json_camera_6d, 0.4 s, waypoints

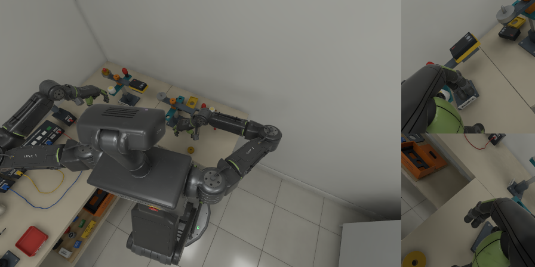R -89 9 1014, 0 48 88, -98 -18 10, 69, tips 15 5 124, 24 89 125, 6 89 126, -10 41 66, -21 39 60. L -495 -146 904, 2 48 88, -51 76 -40, 45, tips 15 -16 124, 24 -77 125, 6 -77 125, -10 -40 66, -22 -39 59. Base. Camera 1017, -1 -48 -88
{"right": {"position": [-0.089, 0.009, 1.014], "rotation": [-0.205, 0.861, -0.466, -0.979, -0.181, 0.097], "gripper": 0.069, "thumb": [0.015, 0.005, 0.124], "index": [0.024, 0.089, 0.125], "middle": [0.006, 0.089, 0.126], "ring": [-0.010, 0.041, 0.066], "little": [-0.021, 0.039, 0.060]}, "left": {"position": [-0.495, -0.146, 0.904], "rotation": [0.860, 0.441, -0.257, -0.510, 0.761, -0.401], "gripper": 0.045, "thumb": [0.015, -0.016, 0.124], "index": [0.024, -0.077, 0.125], "middle": [0.006, -0.077, 0.125], "ring": [-0.010, -0.040, 0.066], "little": [-0.022, -0.039, 0.059]}, "base": [0.000, 0.000, 0.000]}

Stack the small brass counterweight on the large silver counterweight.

{"right": {"position": [-0.059, 0.077, 1.052], "rotation": [0.058, 0.878, -0.474, -0.998, 0.053, -0.025], "gripper": 0.069, "thumb": [0.015, 0.005, 0.124], "index": [0.024, 0.089, 0.125], "middle": [0.006, 0.089, 0.126], "ring": [-0.010, 0.041, 0.066], "little": [-0.021, 0.039, 0.060]}, "left": {"position": [-0.495, -0.146, 0.904], "rotation": [0.860, 0.441, -0.257, -0.511, 0.761, -0.400], "gripper": 0.046, "thumb": [0.015, -0.017, 0.124], "index": [0.023, -0.077, 0.125], "middle": [0.006, -0.077, 0.125], "ring": [-0.010, -0.040, 0.066], "little": [-0.021, -0.039, 0.059]}, "base": [0.000, 0.000, 0.000]}
